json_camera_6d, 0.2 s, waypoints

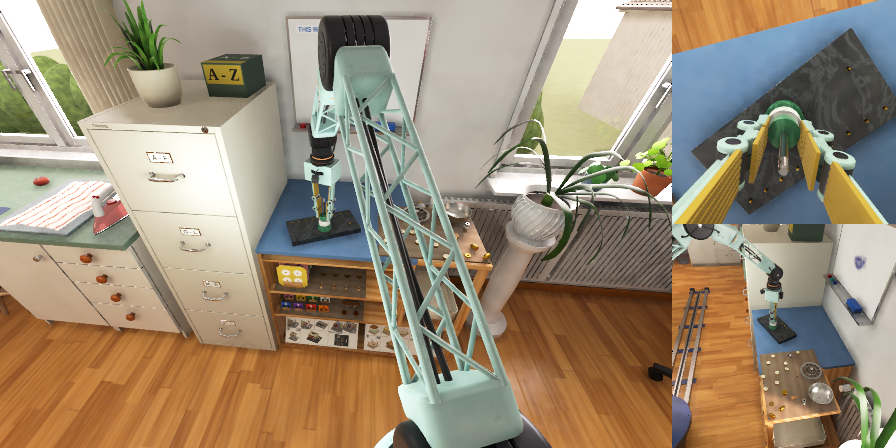R -50 -47 1204, 0 79 62, -89 -28 36, 36. Base. Camera 816, 0 -79 -62
{"arm": {"position": [-0.050, -0.047, 1.204], "rotation": [-0.462, 0.547, -0.698, -0.887, -0.283, 0.364], "gripper": 0.036}, "base": [0.000, 0.000, 0.000]}

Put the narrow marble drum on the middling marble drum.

{"arm": {"position": [-0.050, -0.046, 1.207], "rotation": [-0.462, 0.544, -0.700, -0.887, -0.287, 0.363], "gripper": 0.026}, "base": [0.000, -0.001, 0.001]}
